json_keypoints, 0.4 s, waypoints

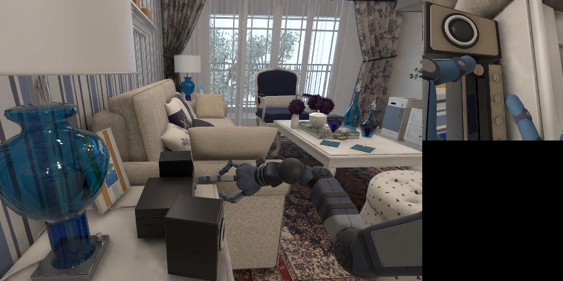R 577 226 657, 59 67 -45, -61 1 -79, 56, tips 0 -36 147, 114 0 129, 0 35 147, -114 0 130. Base. Camera -123 317 1033, 95 -7 -30, -7 -100 1
{"arm": {"points": [506.1, 145.7, 711.3, 600.6, 225.2, 687.2, 554.3, 225.9, 627.2], "thumb": [0.0, -36.4, 146.7], "index": [114.3, 0.0, 129.1], "middle": [-0.4, 35.3, 146.6], "ring": [-114.0, 0.0, 129.8]}, "base": [0.0, 0.0, 0.000]}

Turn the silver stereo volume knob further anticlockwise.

{"arm": {"points": [498.9, 125.7, 717.1, 603.2, 205.7, 706.1, 535.9, 206.3, 619.5], "thumb": [0.0, -54.3, 146.7], "index": [113.7, 0.0, 129.7], "middle": [-0.4, 54.4, 146.7], "ring": [-115.1, 0.0, 129.0]}, "base": [0.0, 0.2, 0.000]}
